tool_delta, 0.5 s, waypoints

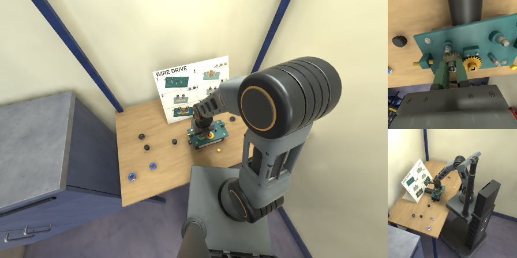R 40 608 330, 0 100 0, 94 0 33, 18. Base. Head 5 60. Camera 716, 0 86 51, 100 0 0

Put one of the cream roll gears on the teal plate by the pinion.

R500500503500500500511 B500500500
